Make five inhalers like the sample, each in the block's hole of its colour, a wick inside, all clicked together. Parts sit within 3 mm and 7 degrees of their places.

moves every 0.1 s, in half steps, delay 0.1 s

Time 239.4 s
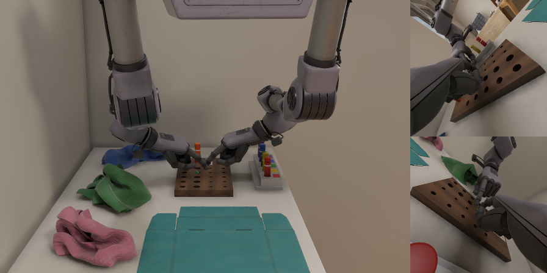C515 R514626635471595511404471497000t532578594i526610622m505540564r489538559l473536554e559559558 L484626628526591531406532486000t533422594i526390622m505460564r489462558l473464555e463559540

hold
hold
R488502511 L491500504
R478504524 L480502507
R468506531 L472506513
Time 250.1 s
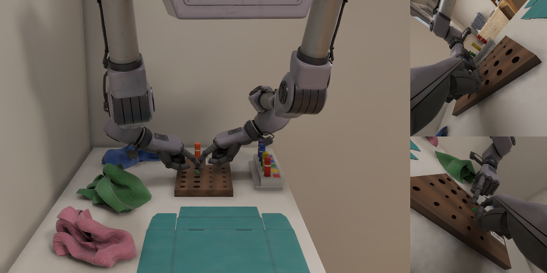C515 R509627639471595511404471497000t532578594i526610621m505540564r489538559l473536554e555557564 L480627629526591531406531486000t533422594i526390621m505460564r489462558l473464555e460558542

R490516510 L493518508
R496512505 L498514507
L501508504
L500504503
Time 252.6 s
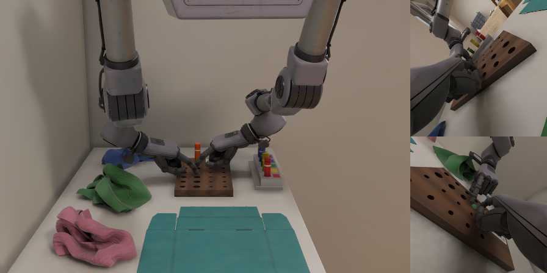C515 R507630642471595511404471497000t532578594i526610621m505540564r489538559l473536554e553555569 L477631631526591531406532486000t533422594i526390621m505460564r489462558l473464555e457557547

L501502504i500501501
L502500506
L502500506
L501500504
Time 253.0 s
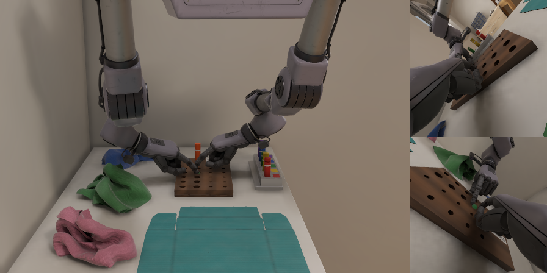C515 R507630642471595511404471497000t532578594i526610621m505540564r489538559l473536554e553555569 L477631632526591531406532486000t533422594i527389621m505460564r489462558l473464555e457557548

L499498506
L500496507
R498500501
hold
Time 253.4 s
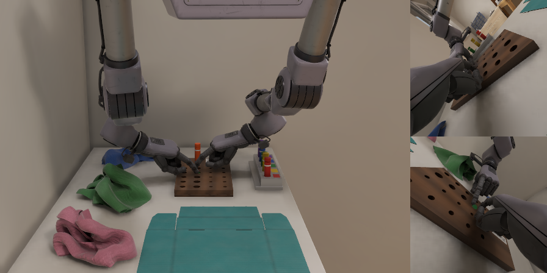C515 R507630641471595511404471497000t532578594i526610621m505540564r489538559l473536554e553555569 L477630632527591531406532487000t533422594i526390621m505460564r489462558l473464555e456556548

hold
hold
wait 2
R502502503 L500500497
R503502508 L501500494
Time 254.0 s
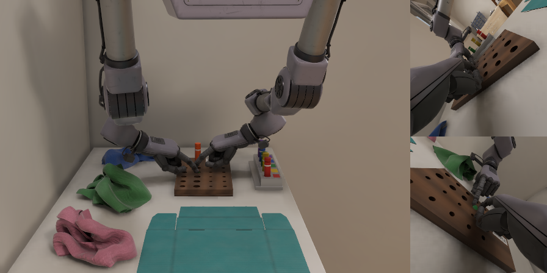C515 R506630642471595511404471497000t532578594i526610621m505540564r489538559l473536554e553555569 L477630633526591531406532486000t533422594i526391622m505460564r489462558l473464555e457556549

R502504506 L501502492i500499500
R500504503
R500506500 L500504497
R500506500 L501504502
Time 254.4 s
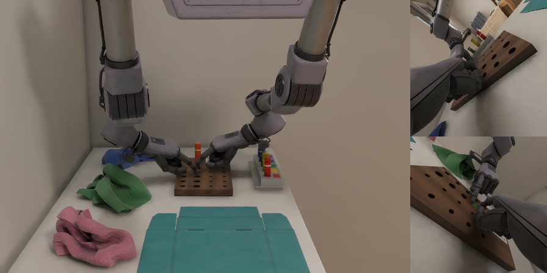C515 R507631643471595511404471497000t532578594i527611621m505540564r489538559l473536554e553554571 L477630632526591531406532486000t533422594i526390622m505460564r489462558l473464555e457557547

Ri500499501 L501502504
L501502504
Ri500498501 L500500507i500501500
Ri500497501 L500500507
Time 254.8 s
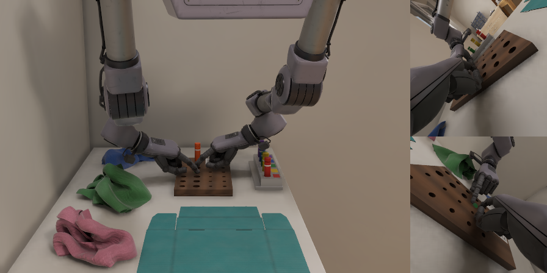C515 R507631643470595512404471497000t532578594i527612621m505540564r489538559l473536554e553554571 L477631632526591531406532486000t533422594i527389621m505460564r489462558l473464555e457556548

L500498507i500500499
Ri500497501 L499498506i500501500
Ri500496502 L498496504
L497496502
